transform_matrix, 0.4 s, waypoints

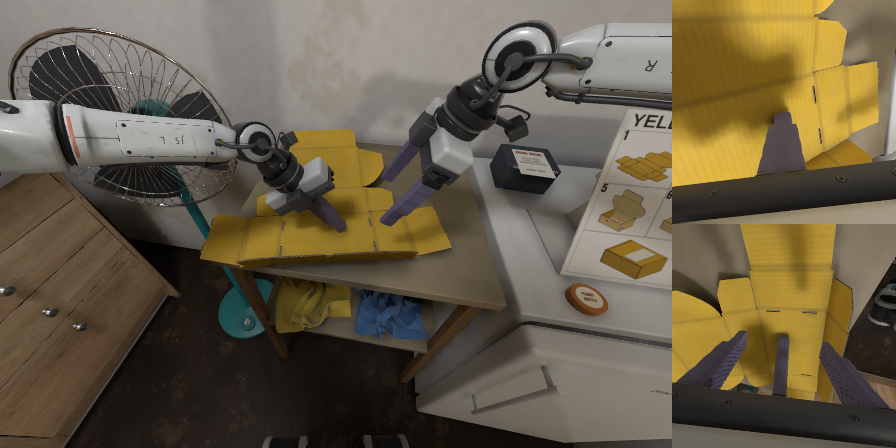R 506 -107 973, 17 38 -91, -98 15 -12, 102. L 526 -15 867, 6 -55 -83, 0 -83 55, 0. Base. Head -1 48. Camera 149 -1 1286, 67 -1 -74, -1 -100 0
right matrix: -0.089 -0.982 0.166 0.506 -0.914 0.147 0.377 -0.107 -0.395 -0.118 -0.911 0.973; gripper: 0.102
left matrix: 0.998 -0.001 0.065 0.526 0.035 -0.834 -0.551 -0.015 0.055 0.552 -0.832 0.867; gripper: 0.000
base: 0.000 0.000 0.000
head: -0.012 0.831

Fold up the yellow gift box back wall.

right matrix: -0.287 -0.958 0.031 0.589 -0.763 0.247 0.597 -0.147 -0.579 0.148 -0.802 0.961; gripper: 0.123
left matrix: 0.999 0.000 0.052 0.523 0.028 -0.839 -0.543 -0.015 0.044 0.544 -0.838 0.860
